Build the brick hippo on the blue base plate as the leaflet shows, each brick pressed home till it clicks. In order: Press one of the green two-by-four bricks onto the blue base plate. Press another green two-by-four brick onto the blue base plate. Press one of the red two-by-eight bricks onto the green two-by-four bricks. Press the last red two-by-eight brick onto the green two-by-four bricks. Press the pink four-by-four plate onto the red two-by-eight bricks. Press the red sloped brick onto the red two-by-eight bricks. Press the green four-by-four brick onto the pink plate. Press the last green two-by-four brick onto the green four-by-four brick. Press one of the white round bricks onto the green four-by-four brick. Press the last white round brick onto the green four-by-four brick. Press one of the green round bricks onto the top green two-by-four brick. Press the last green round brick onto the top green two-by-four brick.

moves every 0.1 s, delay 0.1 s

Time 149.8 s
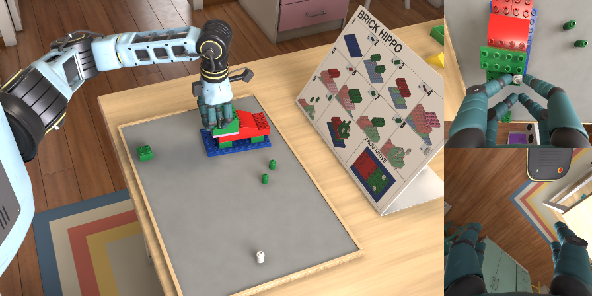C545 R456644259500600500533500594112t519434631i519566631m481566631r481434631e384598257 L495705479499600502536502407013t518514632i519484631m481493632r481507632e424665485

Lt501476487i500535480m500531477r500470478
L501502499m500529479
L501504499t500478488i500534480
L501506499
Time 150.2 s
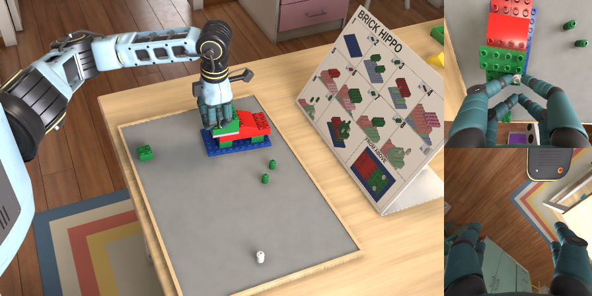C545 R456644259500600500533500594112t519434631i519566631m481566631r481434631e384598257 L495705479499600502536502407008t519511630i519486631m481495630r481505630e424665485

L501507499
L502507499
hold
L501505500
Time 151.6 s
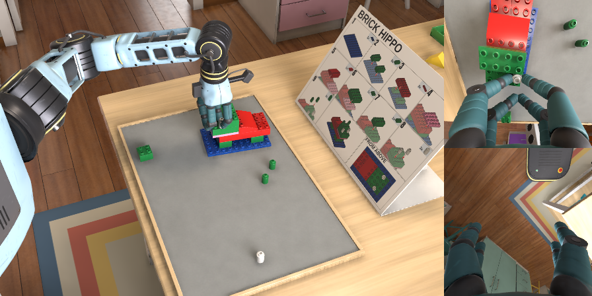C545 R456644259500600500533500594112t519434631i519566631m481566631r481434631e384598257 L495705479499600502536502407012t519513631i519484631m481493631r481507630e424666485

L503485492t500509500i500491500m500487500r500512501
L505473483500501500500t500509500i500490499m500487500r500512500
L510476465500502500500t500505500r500510500
L514489447500503500500i500501500r500506500
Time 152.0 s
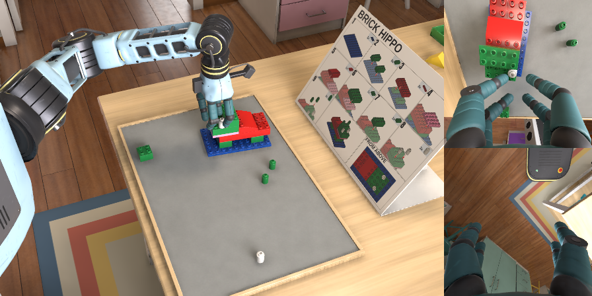C545 R456644259500600500533500594112t519434631i519566631m481566631r481434631e384598257 L495699476500600502535502406029t519521631i519476631m481483631r481517631e425665485

L517503435500504501500
L518511431499505500500
L518514431498506500500i500503500
L518515431498506500500
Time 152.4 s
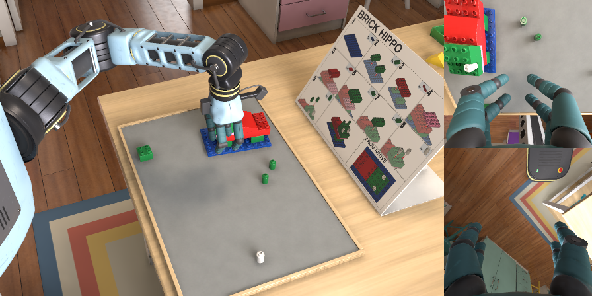C545 R456644259500600500533500594112t519434631i519566631m481566631r481434631e384598257 L501699454499600503530503405027t519521631i519478631m481480631r481521631e435659485

L517515431498506500500i500501500
L517515430498506500500
L517515429498506500500
L518515430498506499500
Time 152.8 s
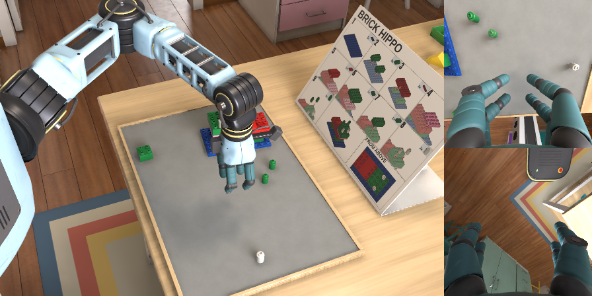C545 R456644259500600500533500594112t519434631i519566631m481566631r481434631e384598257 L506704430499600502523503403025t519521631i519479631m481480631r481521631e452643481

L518516431498506499500
L517517434497505499500e540464451
L514521445e532474454
L511522460498502499500m500499500e522482462
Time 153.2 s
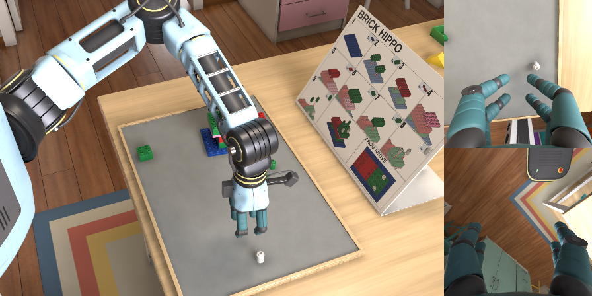C545 R456644259500600500533500594112t519434631i519566631m481566631r481434631e383598257 L512709406499600502516502401025t519521631i519479631m481480631r481521631e472626463

L508517478e510491480
L505510491
hold
L502502500499500500500
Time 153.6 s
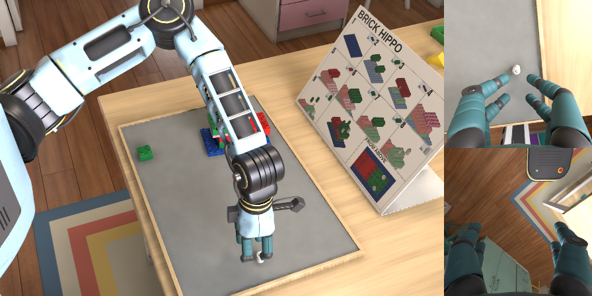C545 R456644259500600500533500594112t519434631i519566631m481566631r481434631e383598257 L513714398500600501515501401025t519521631i519479631m481479631r481521631e479622451

hold
hold
L502509501
L502517503
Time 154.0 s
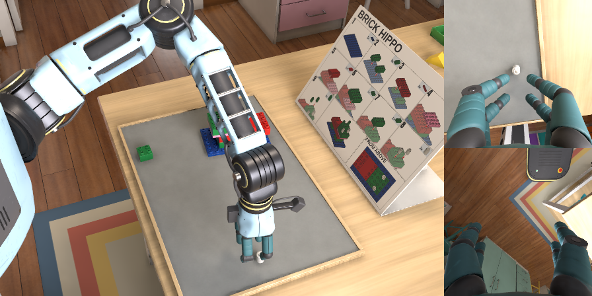C545 R456644259500600500533500594112t519434631i519566631m481566631r481434631e383598257 L513714398500600500515500401025t519521631i519479631m481479631r481521631e479622452

L502523503
L501523502
L501519501
L501515500
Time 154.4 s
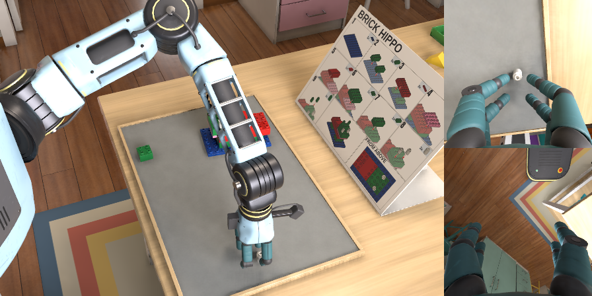C545 R456644259500600500533500594112t519434631i519566631m481566631r481434631e383598257 L513721399499600500515500401025t519521631i519479631m481479631r481521631e480624450

hold
hold
L502502500
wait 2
Lt500496500i500505500m500504500r500496500
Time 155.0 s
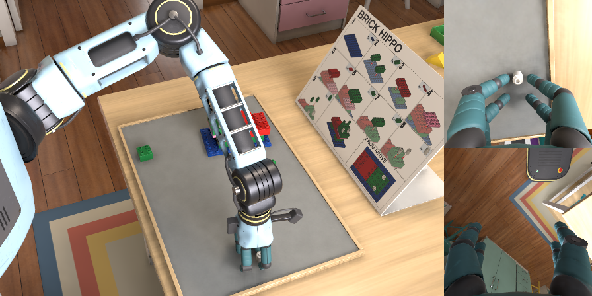C545 R456644259500600500533500594112t519434631i519566631m481566631r481434631e383598257 L513723399500600500515500401025t519521631i519479631m481479631r481521631e481625449

hold
Lt500496500i500505500r500496500
Lt500496500i500505500m500504500r500496500
Lt500496500i500505500m500504500r500496500
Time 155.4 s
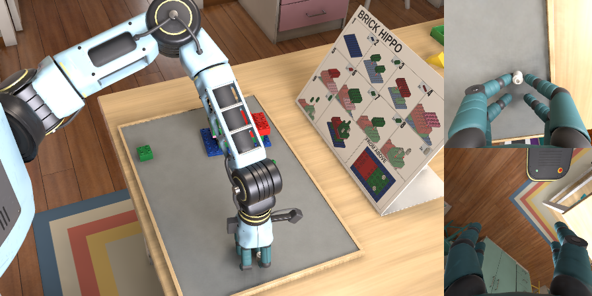C545 R456644259500600500533500594112t519434631i519566631m481566631r481434631e383598257 L513723399500600500515500401016t519517631i519484631m481482631r481517631e481625449

Lt500496500i500505500r500496500
Lt500501500i500500499m500504500r500496500
Li500500499m500504500r500496500
Lr500496501
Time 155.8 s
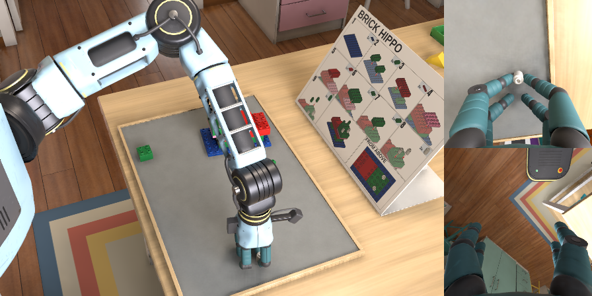C545 R456644259500600500533500594112t519434631i519566631m481566631r481434631e383598257 L513723399500600500515500401014t519516631i519485631m481486631r481513631e481625449

Lm500504500r500496500
Lm500504500r500496500
Li500499500r500495500
Lm500504500r500495500
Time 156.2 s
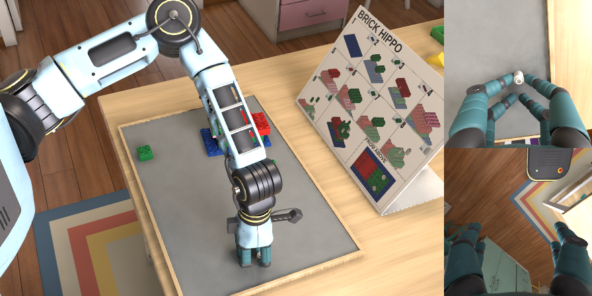C545 R456644259500600500533500594112t519434631i519566631m481566631r481434631e383598257 L513723399500600500515500401014t519516631i519486631m481491631r481508631e481625449

Lm500504500
Lm500504500
Lt500496499i500505498m500505498r500494497
Lt500495500i500504500m500503499r500498499
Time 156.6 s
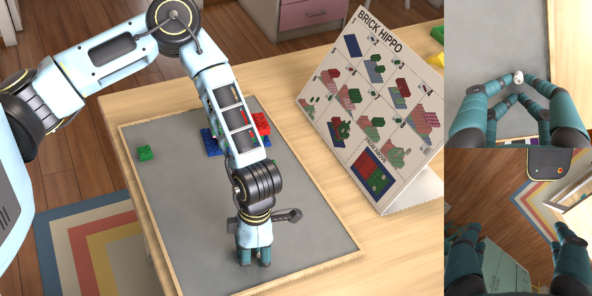C545 R456644259500600500533500594112t519434631i519566631m481566631r481434631e383598257 L513723399500600500515500401015t519516631i519485631m481493631r481506632e481625449

hold
Lt500499499i500503499m500506498r500494498
Lt500496497i500510496m500511495r500488495
Lt500492496i500515493m500515492r500484492
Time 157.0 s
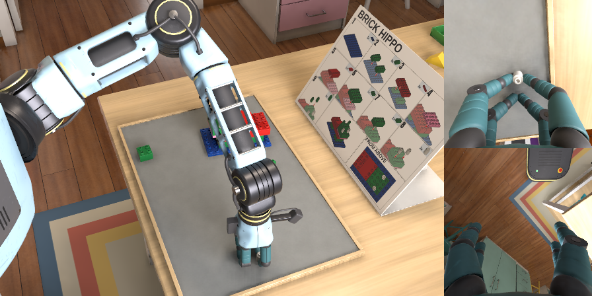C545 R456644259500600500533500594112t519434631i519566631m481566631r481434631e383598257 L513723399500600500515500401012t519514631i519486631m481493631r481506631e481625449

Li500513494
Lm500515493
Li500512495m500515493r500485492
L502500500
L502498500
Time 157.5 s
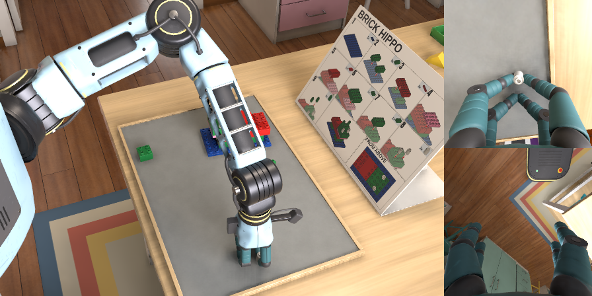C545 R456644259500600500533500594112t519434631i519566631m481566631r481434631e383598257 L513723399500600500515500401010t519514630i519487630m481494631r481505631e481625449

L500490505
L498479515e481482521
L495473531e470482535
L491473548e458492551
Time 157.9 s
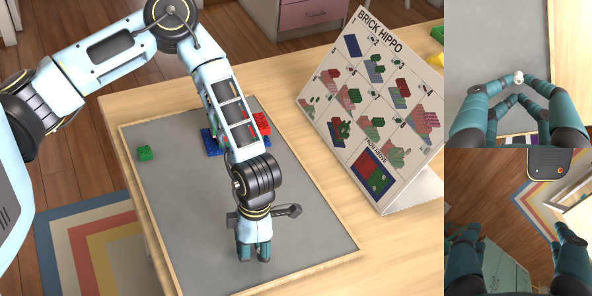C545 R456644259500600500533500594112t519434631i519566631m481566631r481434631e383598257 L513719401500600500515500401010t519514630i519487630m481494631r481505631e479623452

L487478558
L487483560501499501500
L489488555501499501500
L492493541500500500500e453535540
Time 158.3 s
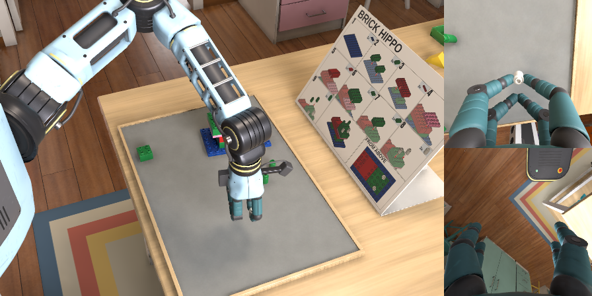C545 R456644259500600500533500594112t519434631i519566631m481566631r481434631e383598257 L509709423501600499516499401010t519514630i519487630m481494631r481505631e460627474

L494496528500502501500e464524526
L495496522e475494511
L495496523502500502500
L494494527
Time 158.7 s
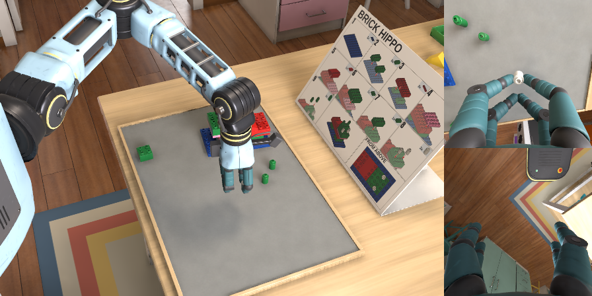C545 R456644259500600500533500594112t519434631i519566631m481566631r481434631e383598257 L506707433501600498514498401010t519514630i519487630m481494631r481505631e451634481

L491490540
L488486553
L486484564
L485483568
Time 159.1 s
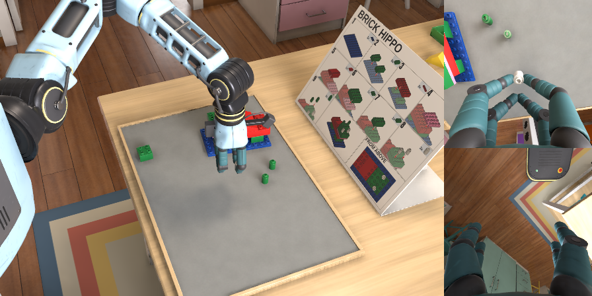C545 R456644259500600500533500594112t519434631i519566631m481566631r481434631e383598257 L502703446500600499515499401010t519514630i519487630m481494631r481505631e444619480

L485483568
L485483568
L485485568
L485489567
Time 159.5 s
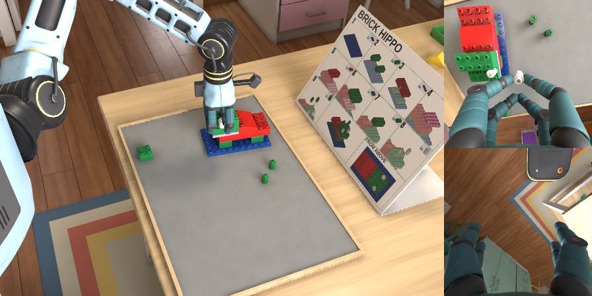C545 R456644259500600500533500594112t519434631i519566631m481566631r481434631e384598257 L497697470500600499515499401010t519514630i519487630m481494631r481505631e431610479

L488502554
L492515538
L497518519
hold
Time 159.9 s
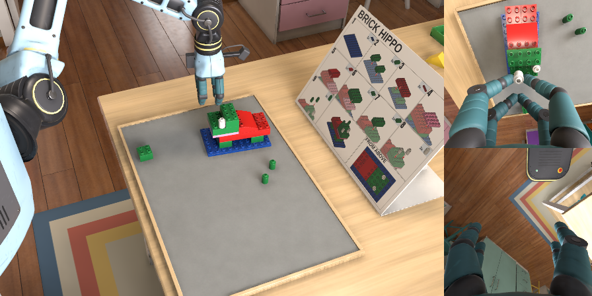C545 R456644259500600500533500594112t519434631i519566631m481566631r481434631e384598257 L492696490500600499515499401010t519514630i519487630m481494631r481505631e426611480

L501504501
L501501499501500500500
hold
hold
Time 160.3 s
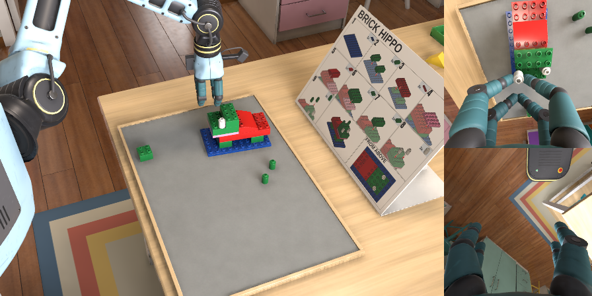C545 R456644259500600500533500594112t519434631i519566631m481566631r481434631e384598257 L491699492500600499515499401010t519514630i519487630m481494631r481505631e427611480

L502503499501503500500
L501505498501506500500
L501509498
L501511498500503500500
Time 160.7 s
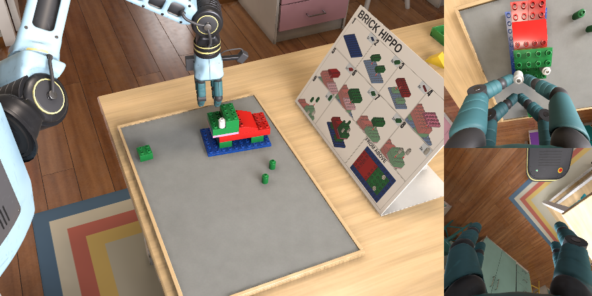C545 R456644259500600500533500594112t519434631i519566631m481566631r481434631e384598257 L491700492500600500512500401010t519514630i519487630m481494631r481505631e427612480

L502512499
L503512499
L502510500
L502507500
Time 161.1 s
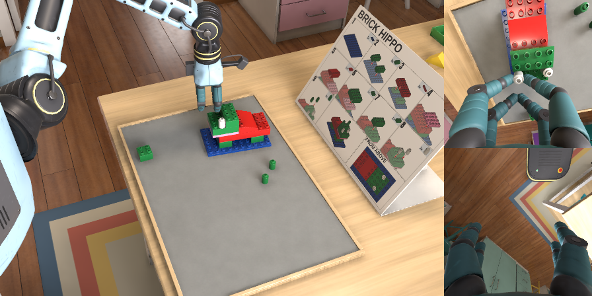C545 R456644259500600500533500594112t519434631i519566631m481566631r481434631e384598257 L492703492500600500510500400010t519514630i519487630m481494631r481505631e428613481

hold
L502502499
hold
hold
hold
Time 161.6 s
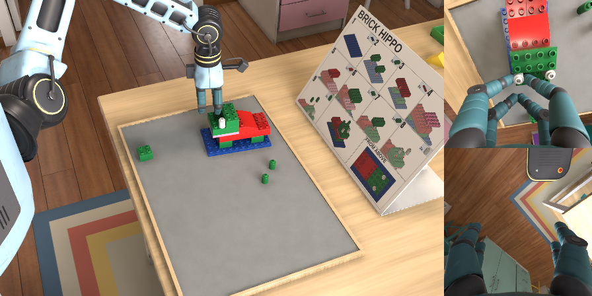C545 R456644259500600500533500594112t519434631i519566631m481566631r481434631e384598257 L492705492500600500510500400010t519514630i519487630m481494631r481505631e428614481

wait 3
Lt500490496i500516493m500518490r500481490
Lt500483492i500526485m500528482r500472481
L502503499t500480490i500530482m500532478r500468477
L502505499i500530481m500532477r500468476
L501506500
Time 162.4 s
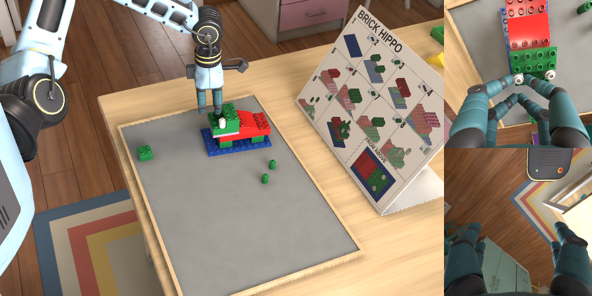C545 R456644259500600500533500594112t519434631i519566631m481566631r481434631e384598257 L492705492500600500510500400008t519513630i519488630m481495631r481504631e428614481

L501507500
hold
hold
L502504500
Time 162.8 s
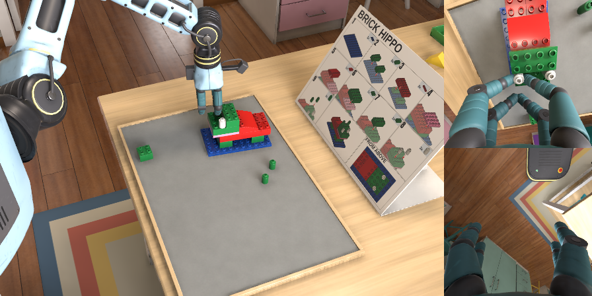C545 R456644259500600500533500594112t519434631i519566631m481566631r481434631e384598257 L492706492501600500510500400008t519513630i519489629m481495631r481504631e429614481

L502501500
hold
hold
hold
hold
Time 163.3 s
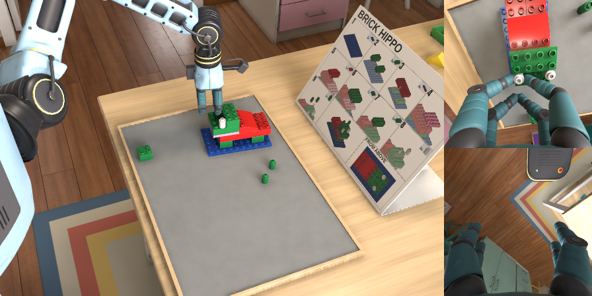C545 R456644259500600500533500594112t519434631i519566631m481566631r481434631e384598257 L492705492500600500510500400008t519513630i519489629m481495631r481504631e429614481

L501501500
hold
L502503501
L502505500t499486494i500522489m500525485r500475484
L502507500t499492497i500513494m500517491r500483490
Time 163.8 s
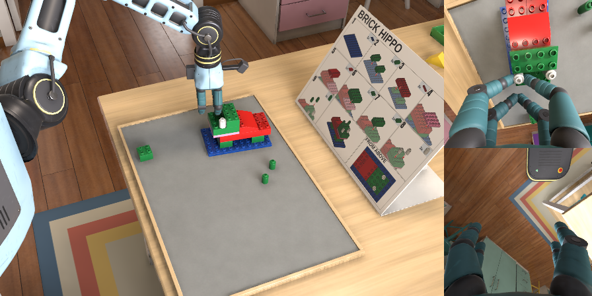C545 R456644259500600500533500594112t519434631i519566631m481566631r481434631e384598257 L492706492500600500510500400008t519513630i519489629m481495631r481504631e429614481

L501508500t500491497i500514494r500482490
Lt500489496i500518492m500521488r500479488
Lt500487495i500522489m500524486r500476485
Lt500485493i500525486m500527483r500473482
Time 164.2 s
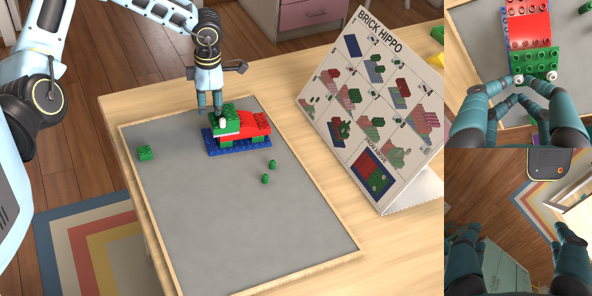C545 R456644259500600500533500594112t519434631i519566631m481566631r481434631e384598257 L492706492501600500510500400009t519513629i519488630m481494631r481505631e429614481

Lt500483492i500528484m500529480r500470479
L502503500t500481491i500530481m500532477r500468476
L501500500
hold
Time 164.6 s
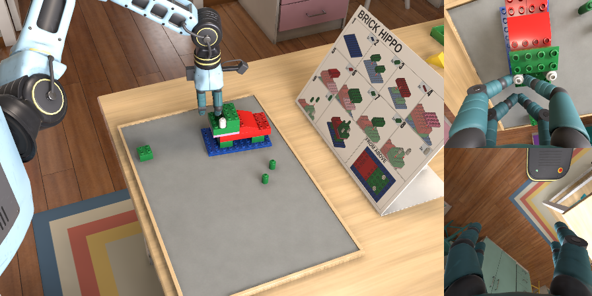C545 R456644259500600500533500594112t519434631i519566631m481566631r481434631e384598257 L492706492501600500510500400008t518513629i519488630m481495631r481504631e429614481

L501500500r500468477
Lt500486495i500523488m500525485r500474484
Lt500493498i500515494m500516491r500483491
Li500514494m500515492r500484491
Lt500494498i500510496m500512494r500487494
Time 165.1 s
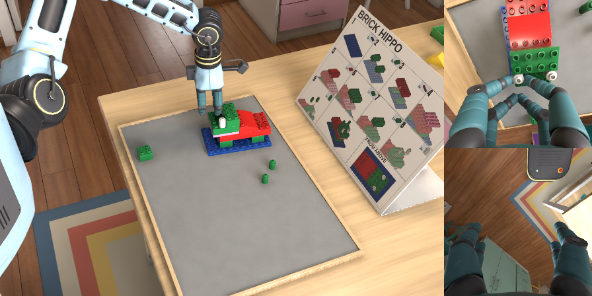C545 R456644259500600500533500594112t519434631i519566631m481566631r481434631e384598257 L492706492500600500510500400009t518514630i519488630m481494631r481505631e429614481

Lt500498499i500504498m500504498r500495498
Lt500501500i500499500m500499500r500501500
Lt500503500i500497500m500497500r500503500
Lt500505500i500496500m500496500r500505500
Lt500507500i500493500m500489499r500512499
Lt500506501i500496501m500490500
Li500499501
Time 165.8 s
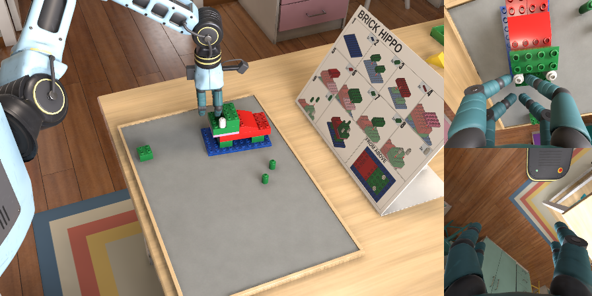C545 R456644259500600500533500594112t519434631i519566631m481566631r481434631e384598257 L492706492500600500510500400020t518519630i519483630m481489631r481511631e429614481

L502500499t500499501i500500501r500504500
L502499499t500497500
L503498499t500497500
hold
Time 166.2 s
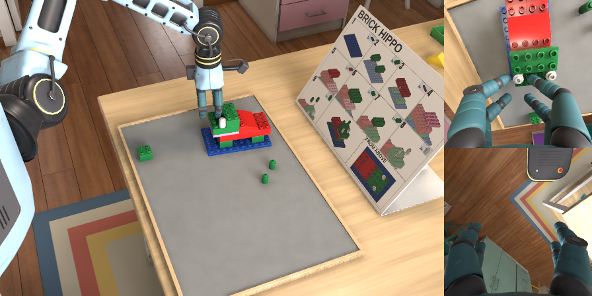C545 R456644259500600500533500594112t519434631i519566631m481566631r481434631e384598257 L492706492500600500510500400023t518521631i519481631m481482631r481518631e429614481

hold
hold
Lt500495500i500505500m500505500r500495500
hold
Lt500495500i500506500m500505500
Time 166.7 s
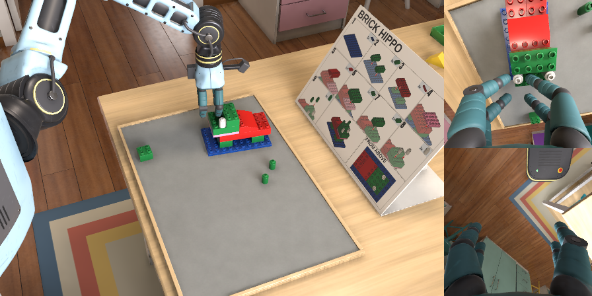C545 R456644259500600500533500594112t519434631i519566631m481566631r481434631e384598257 L492705492500600500510500400020t518518631i519481631m481482631r481518631e429614481

Lt500495500i500506500m500505500r500495500
Lt501500500i500501500m500505500r500495500
Lt500501500m500505500r500495500
Lm500505500r500495500
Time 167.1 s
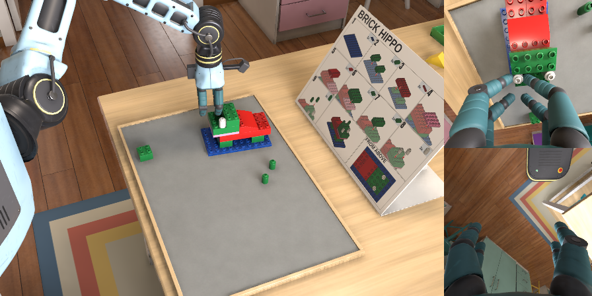C545 R456644259500600500533500594112t519434631i519566631m481566631r481434631e384598257 L492705492500600500510500400012t519514632i519485632m481488631r481512631e429614481

Lm500505500r500495500
Lm500505500r500495500
Lt500495498i500509497m500506497r500494497
Lt500486494i500522490m500518489r500482490
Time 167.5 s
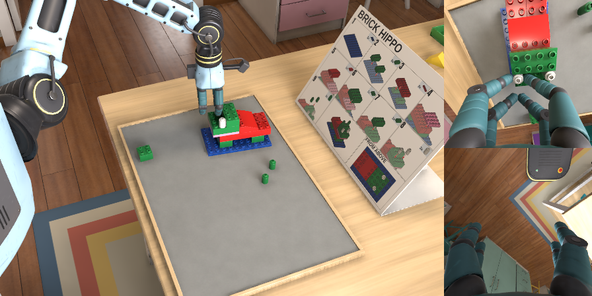C545 R456644259500600500533500594112t519434631i519566631m481566631r481434631e384598257 L492705492500600500510500400014t518515631i519485632m481493632r481507631e429614481

Lt500479489i500532481m500529480r500472480
Lt500478488i500533479m500530478r500471478
L502502499t500478489r500471479
L502504499
